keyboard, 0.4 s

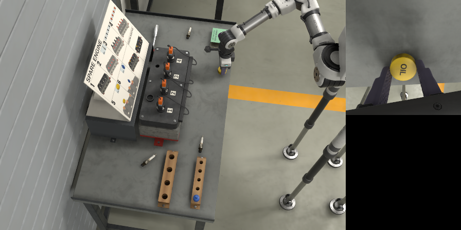R 241 1657 1179, 0 100 1, -2 -1 100, 41. Base. Camera 1681, 0 87 48, 100 0 0

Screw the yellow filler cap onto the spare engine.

> r37 x10
